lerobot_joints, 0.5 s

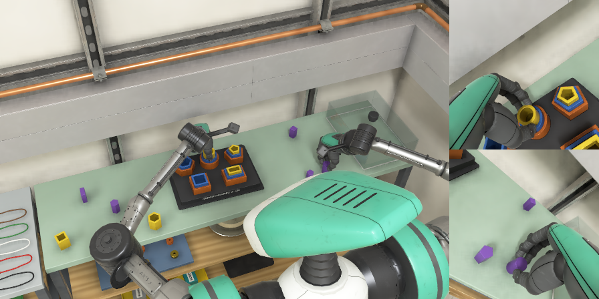R joints 92 81 -72 125 63 -69 49, 525 -287 857, 0 0 -100, 100 -2 0, 15, tips 15 30 124, 24 61 125, 6 59 125, -10 40 62, -21 39 56. L joints 98 31 -73 88 59 -66 52, 665 27 889, 3 -21 -98, -98 17 -7, 26, tips 14 -25 124, 24 -65 125, 5 -65 125, -10 -43 56, -22 -42 51. Torso joints 133. Base. Camera -303 346 1975, 64 -24 -73, -36 -93 0
{"right_j1.pos": 91.6, "right_j2.pos": 80.8, "right_j3.pos": -71.8, "right_j4.pos": 124.9, "right_j5.pos": 63.1, "right_j6.pos": -68.6, "right_j7.pos": 48.8, "right_grip.pos": 15, "right_thumb_x.pos": 15.3, "right_thumb_y.pos": 30.4, "right_thumb_z.pos": 123.9, "right_index_x.pos": 23.7, "right_index_y.pos": 60.6, "right_index_z.pos": 125.2, "right_middle_x.pos": 5.7, "right_middle_y.pos": 59.3, "right_middle_z.pos": 125.0, "right_ring_x.pos": -9.8, "right_ring_y.pos": 40.3, "right_ring_z.pos": 62.3, "right_little_x.pos": -20.6, "right_little_y.pos": 39.3, "right_little_z.pos": 56.2, "left_j1.pos": 97.7, "left_j2.pos": 31.1, "left_j3.pos": -73.3, "left_j4.pos": 88.5, "left_j5.pos": 59.4, "left_j6.pos": -66.3, "left_j7.pos": 51.7, "left_grip.pos": 27, "left_thumb_x.pos": 14.2, "left_thumb_y.pos": -24.6, "left_thumb_z.pos": 124.1, "left_index_x.pos": 23.8, "left_index_y.pos": -65.4, "left_index_z.pos": 125.2, "left_middle_x.pos": 5.3, "left_middle_y.pos": -65.3, "left_middle_z.pos": 125.4, "left_ring_x.pos": -9.9, "left_ring_y.pos": -43.1, "left_ring_z.pos": 56.0, "left_little_x.pos": -22.0, "left_little_y.pos": -42.2, "left_little_z.pos": 50.7, "t1.pos": 133.0, "forward.pos": 0.0, "left.pos": 0.0, "turn_left.pos": 0.0}

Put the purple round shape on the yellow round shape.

{"right_j1.pos": 97.5, "right_j2.pos": 74.2, "right_j3.pos": -68.3, "right_j4.pos": 122.7, "right_j5.pos": 66.2, "right_j6.pos": -79.2, "right_j7.pos": 51.8, "right_grip.pos": 1, "right_thumb_x.pos": 16.3, "right_thumb_y.pos": 47.8, "right_thumb_z.pos": 118.4, "right_index_x.pos": 21.5, "right_index_y.pos": 50.3, "right_index_z.pos": 122.0, "right_middle_x.pos": 5.4, "right_middle_y.pos": 51.1, "right_middle_z.pos": 121.3, "right_ring_x.pos": -9.7, "right_ring_y.pos": 40.7, "right_ring_z.pos": 58.1, "right_little_x.pos": -20.9, "right_little_y.pos": 40.3, "right_little_z.pos": 52.7, "left_j1.pos": 98.2, "left_j2.pos": 31.0, "left_j3.pos": -73.0, "left_j4.pos": 88.4, "left_j5.pos": 59.8, "left_j6.pos": -66.8, "left_j7.pos": 51.5, "left_grip.pos": 32, "left_thumb_x.pos": 14.1, "left_thumb_y.pos": -21.1, "left_thumb_z.pos": 124.5, "left_index_x.pos": 23.6, "left_index_y.pos": -68.5, "left_index_z.pos": 125.4, "left_middle_x.pos": 5.3, "left_middle_y.pos": -68.5, "left_middle_z.pos": 125.6, "left_ring_x.pos": -10.1, "left_ring_y.pos": -42.6, "left_ring_z.pos": 55.9, "left_little_x.pos": -21.7, "left_little_y.pos": -42.3, "left_little_z.pos": 50.7, "t1.pos": 132.9, "forward.pos": 0.0, "left.pos": 0.0, "turn_left.pos": 0.0}
